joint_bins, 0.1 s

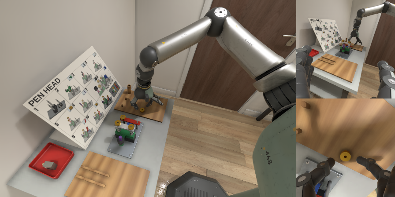R joints 116 41 -128 98 -67 16 -72, 555 -286 54, 1 0 -100, -82 -58 -1, 42, tips 0 -31 145, 23 102 130, 0 29 146, -23 103 129. L joints -21 59 37 112 -58 50 143, 445 313 225, 34 -94 -7, -94 -35 6, 126, tips 0 76 145, 23 -74 147, 0 -74 147, -23 -74 147. Torso joints 640. Base. Camera 435 167 642, 14 -65 -74, -96 -27 7

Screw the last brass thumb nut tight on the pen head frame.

126 128 128 128 130 126 129 84 128 129 128 128 128 128 128 128 128 128 128 128 128 128 128 128 128 128 128 255 128 128 128 128 128 128 128 128 128 128 128 128 128 128 128 128
